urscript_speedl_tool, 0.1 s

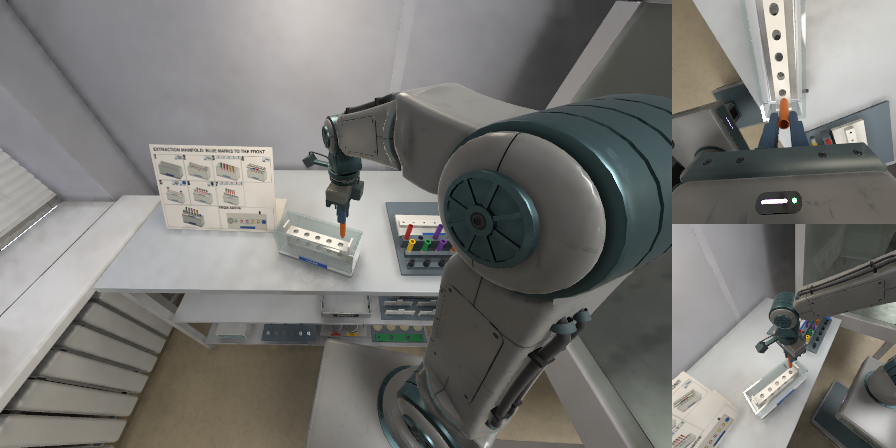R 19 423 417, 1 100 0, 36 0 93, 15. Base. Camera 641, 0 74 68, 100 0 0

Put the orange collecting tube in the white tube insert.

speedl(in_tool([0.009, -0.002, 0.047, 0.00, 0.00, 0.00]), a=5)
rq_move(255)
set_base([0.000, 0.000, 0.00])
